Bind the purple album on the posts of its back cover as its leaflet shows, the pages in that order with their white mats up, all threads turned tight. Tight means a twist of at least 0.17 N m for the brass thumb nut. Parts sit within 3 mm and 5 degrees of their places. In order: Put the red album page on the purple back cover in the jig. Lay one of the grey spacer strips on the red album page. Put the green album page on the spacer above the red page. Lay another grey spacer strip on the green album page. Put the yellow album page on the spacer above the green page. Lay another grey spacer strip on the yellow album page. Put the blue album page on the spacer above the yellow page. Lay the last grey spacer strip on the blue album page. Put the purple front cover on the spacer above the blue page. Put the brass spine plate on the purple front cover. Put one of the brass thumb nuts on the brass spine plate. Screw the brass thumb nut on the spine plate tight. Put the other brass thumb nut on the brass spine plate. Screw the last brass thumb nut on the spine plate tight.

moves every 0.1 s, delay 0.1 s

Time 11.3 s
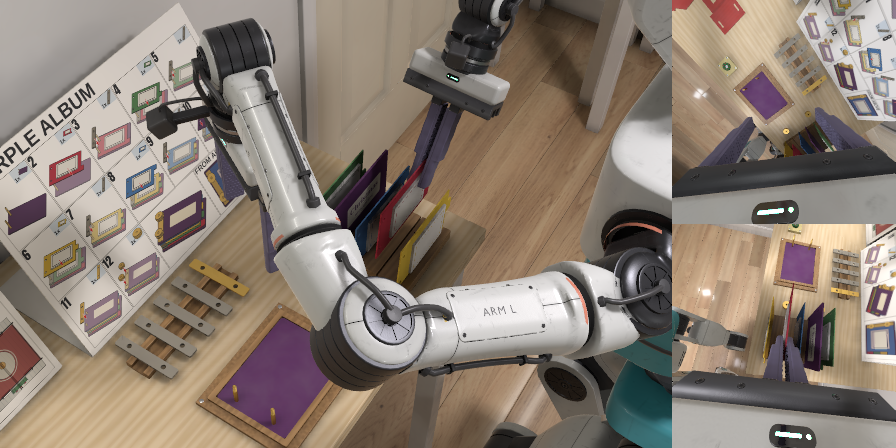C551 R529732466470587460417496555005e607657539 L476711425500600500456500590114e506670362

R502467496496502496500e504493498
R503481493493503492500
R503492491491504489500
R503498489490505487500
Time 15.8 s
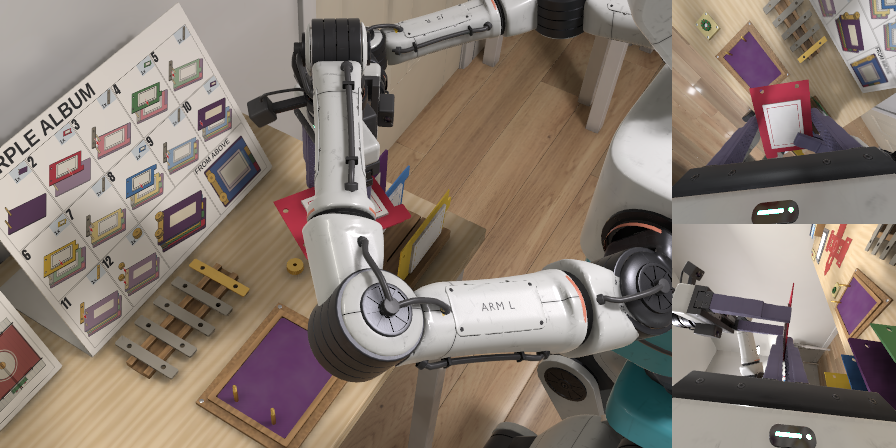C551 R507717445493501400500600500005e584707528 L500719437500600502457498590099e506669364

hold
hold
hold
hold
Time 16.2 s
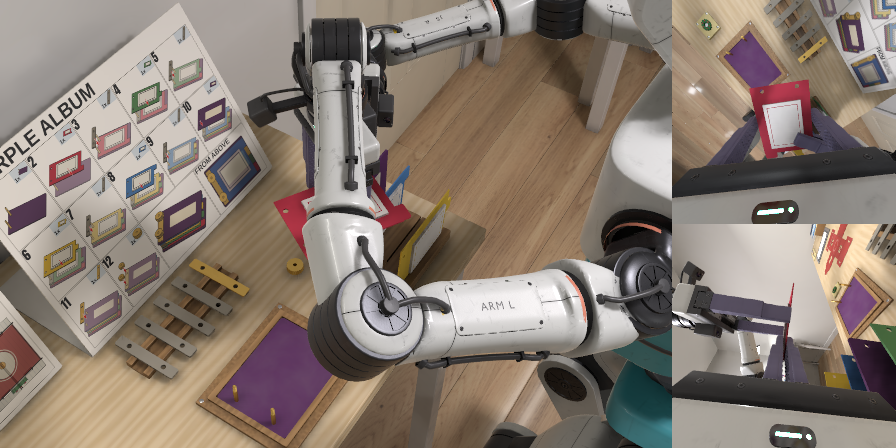C551 R507717445493500400500600500008e584707528 L500719437500600501456499590099e506669364

hold
R500500505 L500502495
R500500515 L498505486500498500500
R503501522503500502500 L493512477500493500500
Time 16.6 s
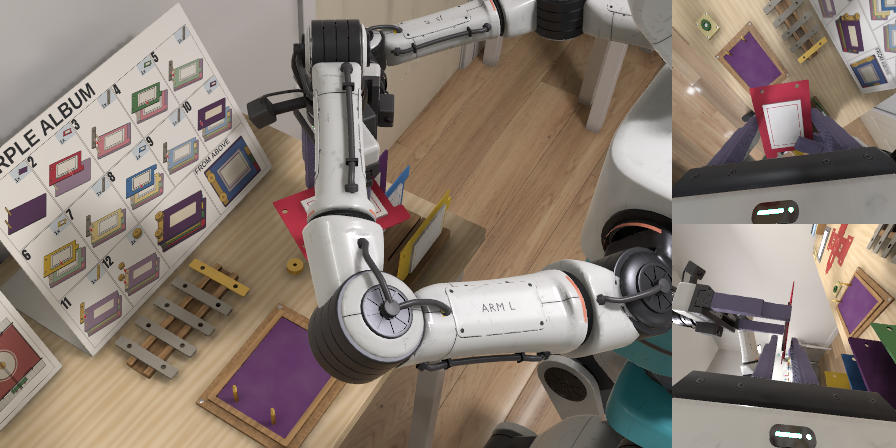C551 R507717447494500400500600500024e585708529 L499719436500600502456498590099e506671361

R507503522506498504500 L486523471499488500500
R510505516509496505500 L482531469499484499500
R512507507513495507500 L481535469499482499500
R513508502515494508500 L480536470499482500500
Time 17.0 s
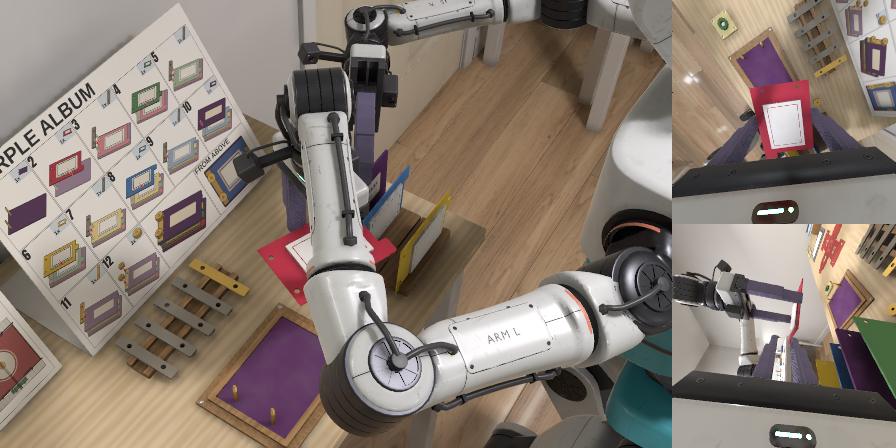C551 R510719455496508400495600508024e586704532 L494728425500600502442499581099e508677352

R512508503515494509500 L480536470499482500500
R510509504514494509500 L482536473499483500500
R509508506514494510500e503479503 L485535478500486500500
R508508508514495510500e502477503 L490530486500491501500
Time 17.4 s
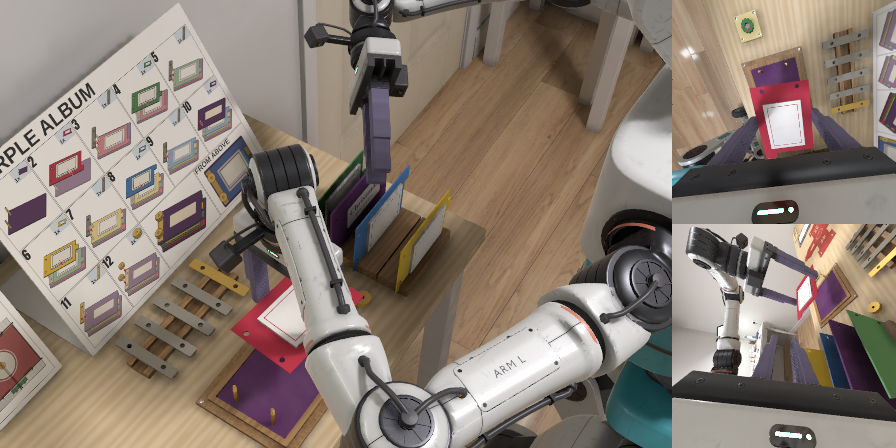C551 R515722456502529404481594529024e587696534 L485744413501600500422500562099e512686343

R507508509514495510500 L495521494
R506508510513494510500 L499513499
R504508511513494510500 L500505500500500500500
R502507509512495509500
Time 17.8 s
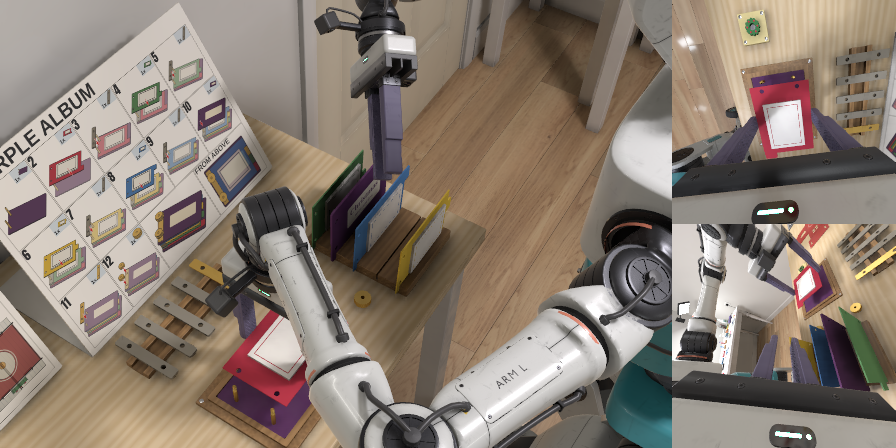C551 R518726460503549413465582545024e589687535 L483754409500600500417500556099e514689340

R501504507509496508500
R501503505506497505500
hold
hold
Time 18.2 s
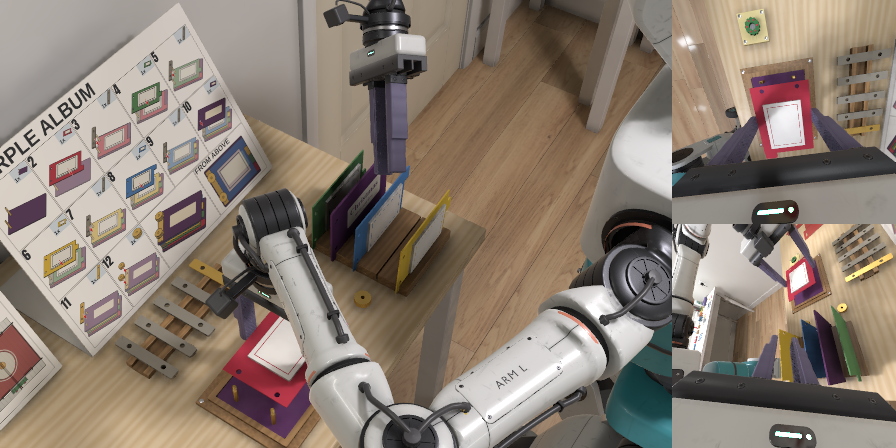C551 R519728463502562422453570554024e590682535 L483754409500600500417500556099e514689340

hold
L498503495
L495506490499500500500
L496509492
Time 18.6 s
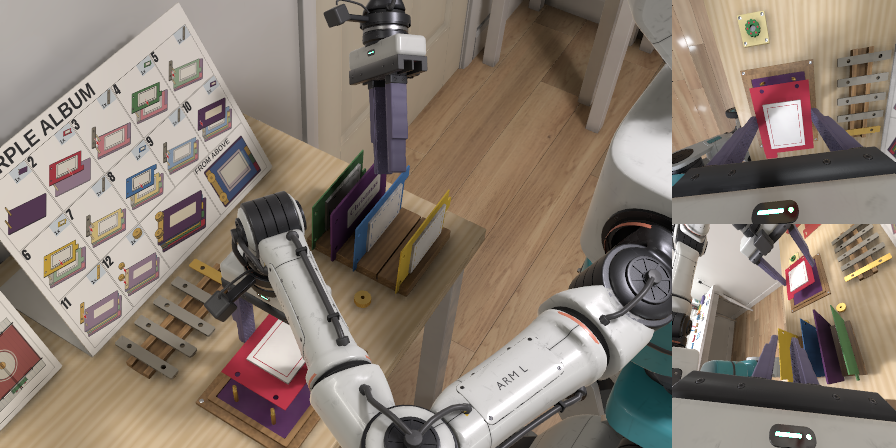C551 R519728463502562422453570554024e590682535 L481756407500600500417500556099e515690339

L498512497
L499515499
L500518500
L500518500
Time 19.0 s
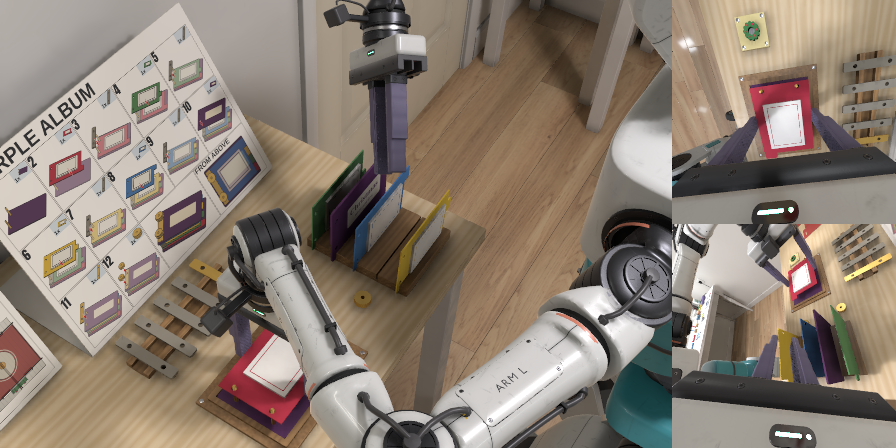C551 R519728463502562422453570554024e590682535 L481761406500600499417500556099e515691339

L500515500e500499501
L500508500
L500502500
hold
